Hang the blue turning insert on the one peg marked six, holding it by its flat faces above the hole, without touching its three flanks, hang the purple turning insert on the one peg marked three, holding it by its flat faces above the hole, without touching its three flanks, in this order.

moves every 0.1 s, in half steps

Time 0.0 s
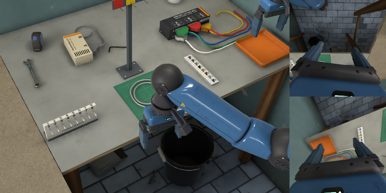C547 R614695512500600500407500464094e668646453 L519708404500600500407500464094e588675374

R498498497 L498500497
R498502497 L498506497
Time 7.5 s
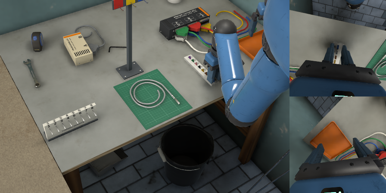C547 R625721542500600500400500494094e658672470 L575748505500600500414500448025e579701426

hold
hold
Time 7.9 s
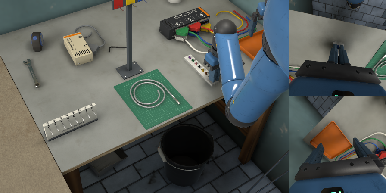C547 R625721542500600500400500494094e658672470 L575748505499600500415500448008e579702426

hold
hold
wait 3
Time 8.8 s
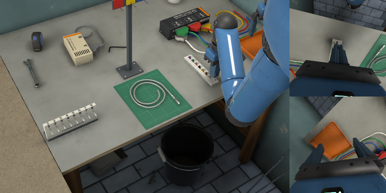C547 R625721542500600500400500494094e658672470 L574739504500600501417501444004e579701426

L454448475511476502500
L435462461517472504500
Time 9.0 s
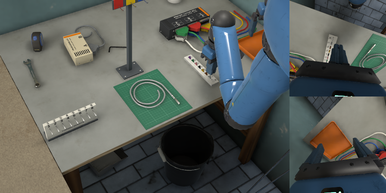C547 R625721542500600500400500494094e658672470 L568734501499600506423503437004e578702424

L424478452515470503500
L419490449511468502500
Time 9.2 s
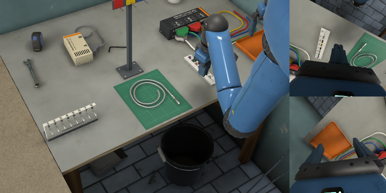C547 R625721542500600500400500494094e658672470 L560732495497599512431506428004e577704418

L417498447505468503500
L419500449502468504500
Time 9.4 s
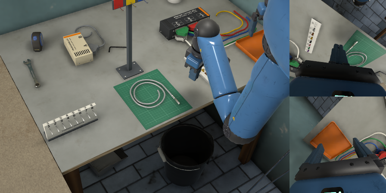C547 R625721541500600500400500494094e658672470 L553732491496599513437507422004e576704413

L419502449501468503500
L417502447501468503500
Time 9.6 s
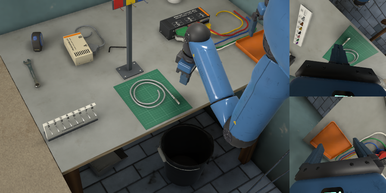C547 R625721542500600500400500494094e658672470 L541732484493599512450507414004e576705410

L418502446499468504500
L418502446498468503500
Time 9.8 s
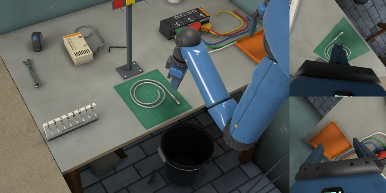C547 R625721542500600500400500494094e658672470 L535732480491599512458507410004e575705408

L418502446496468502500
L420502447496470502500
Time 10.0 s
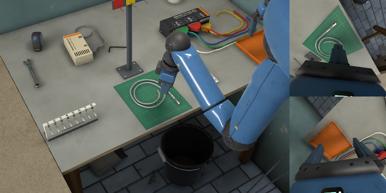C547 R625721542500600500400500494094e658672470 L526732474489599510469506405004e574705408

L420502447496470502500
L418500446496468502500
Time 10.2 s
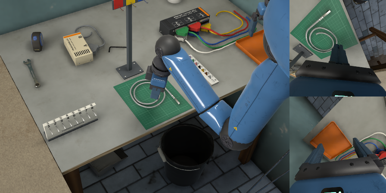C547 R625721542500600500400500494094e658672470 L515733467488599507483505401004e573705408

L418500446496468499500
L420502444494468498500
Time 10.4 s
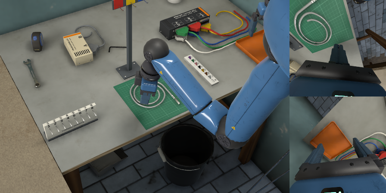C547 R625721542500600500400500494094e658672470 L506733461488599504496503400004e570704409

L418502446494468498500
L420500447494468498500
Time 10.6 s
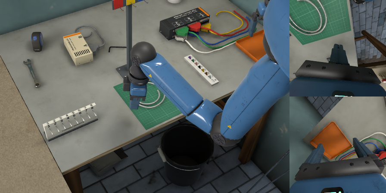C547 R625721542500600500400500494094e658672470 L497733455489599500508501400004e565704411

L421500445495468497500
L421500445494468494500
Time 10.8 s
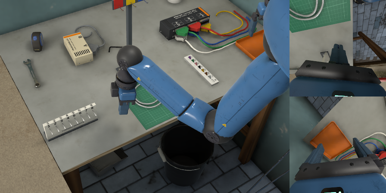C547 R625721542500600500400500494094e658672470 L490733450490599498517500401004e560702412

L423500446493468493500
L425502447491468492500
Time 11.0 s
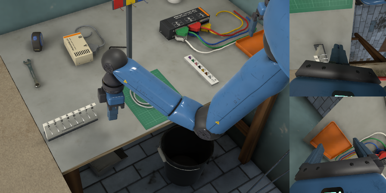C547 R625721542500600500400500494094e658672470 L482733444494600494529496404004e553700413

L429502455492470490500
L433502463493474488500
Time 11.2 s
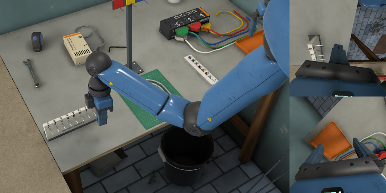C547 R625721542500600500400500494094e658672470 L474734439499600491540492409004e545697414

L443504477493478488500
L455506489495482489500
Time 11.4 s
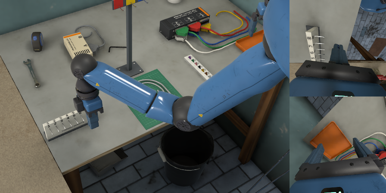C547 R625721542500600500400500494094e658672470 L466735436506599488549486414004e537693415

L467506502496488495500
L481504511498496499500
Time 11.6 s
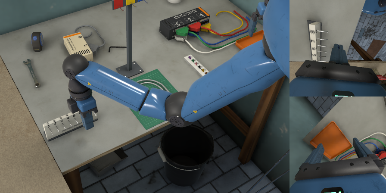C547 R625721542500600500400500494094e658672470 L462735437508599487551485416004e532690417

L492502512
hold
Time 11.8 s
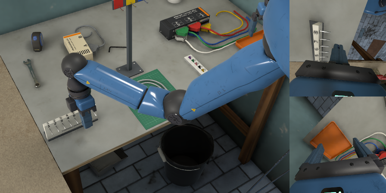C547 R625721542500600500400500494094e658672470 L462736438508599487551484416004e531689418

hold
hold
L496498507
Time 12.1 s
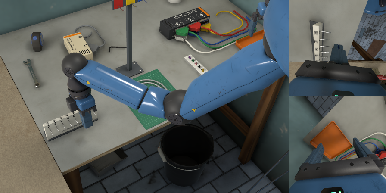C547 R625721542500600500400500494094e658672470 L462736438508599487551485415004e531689418

L491498513
L490498515
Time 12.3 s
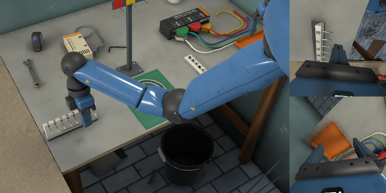C547 R625721542500600500400500494094e658672470 L461735439508599487551485415004e530688418

L491500513
L495500511
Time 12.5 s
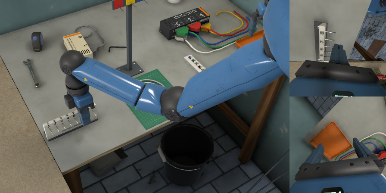C547 R625721542500600500400500494094e658672470 L460735440508599487551485416004e529687419

L496498509
L496498507
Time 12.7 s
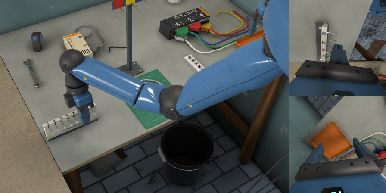C547 R625721542500600500400500494094e658672470 L460735442508599487551485415004e529687420

L496498507
L496498507
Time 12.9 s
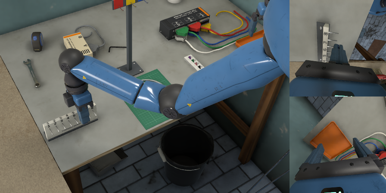C547 R625721542500600500400500494094e658672470 L459735442508599487551485415004e528686420

L497500505
L499502502
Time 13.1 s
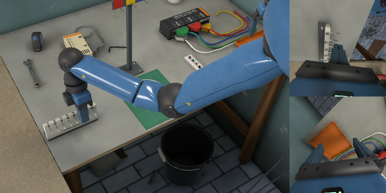C547 R625721542500600500400500494094e658672470 L459735443508599487551484415004e528686421

L499502502
L499502502
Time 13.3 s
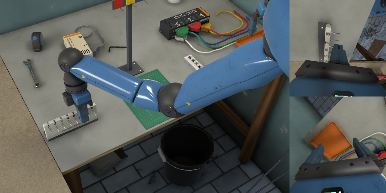C547 R625721542500600500400500494094e658672470 L458736443508599487551485415004e527685421

L500502500
L500504500502498501500
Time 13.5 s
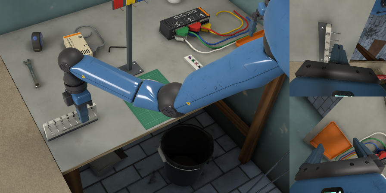C547 R625721542500600500400500494094e658672470 L458736443508599487551485415004e527685421

L500504500503498502500
L499504502508500506500
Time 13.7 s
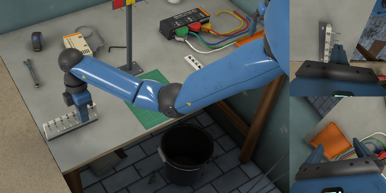C547 R625721542500600500400500494094e658672470 L458736443507599488552486416004e528686421

L499504502511500505500
L499504502509500504500
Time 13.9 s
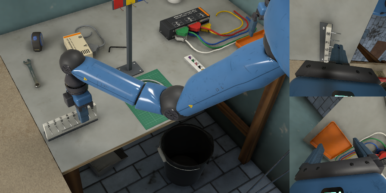C547 R625721542500600500400500494094e658672470 L458736444505600492552491415004e529687419

hold
L500504500
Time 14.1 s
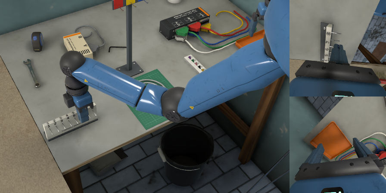C547 R625721541500600500400500494094e658672470 L458736444504600494552493415004e530688419

hold
hold
L499502502502500501500
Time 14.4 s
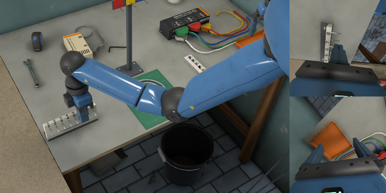C547 R625721542500600500400500494094e658672470 L458736444504600494552493415004e530688419

L497502505505500503500
L497502505507500504500
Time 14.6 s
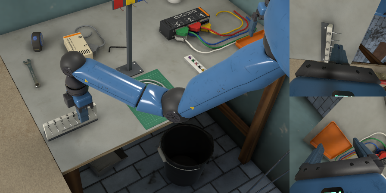C547 R625721542500600500400500494094e658672470 L458736444503600496552495415004e530688418

L497500505507500504500
L496500507507500504500
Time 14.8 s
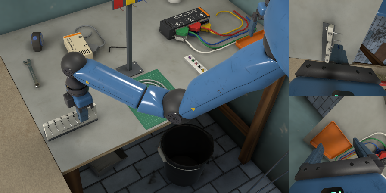C547 R625721542500600500400500494094e658672470 L458736444502600497552497415004e531689418

L497500505
L499500502502500501500
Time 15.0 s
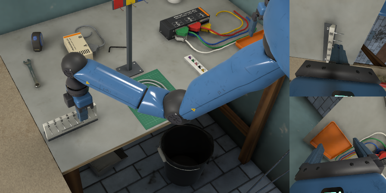C547 R625721542500600500400500494094e658672470 L457736445500600499552499415004e531689418

hold
hold
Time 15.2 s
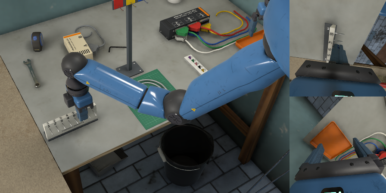C547 R625721542500600500400500494094e658672470 L457736445500600500552500415004e531689418

L500500500500500500510
L500500500500500500508
hold
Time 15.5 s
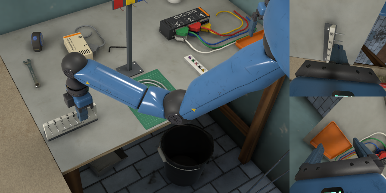C547 R625721542500600500400500494094e658672470 L457736445500600500552500415006e531689418

hold
hold
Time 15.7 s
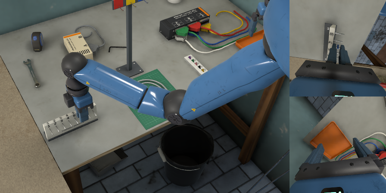C547 R625721542500600500400500494094e658672470 L457736445500600500552500415012e531689418

hold
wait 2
L502478501
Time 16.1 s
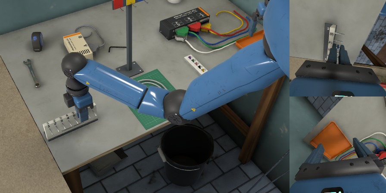C547 R625721542500600500400500494094e658672470 L457736445500600500552500415012e531689418

L507458504500502500500
L525452524500510500500
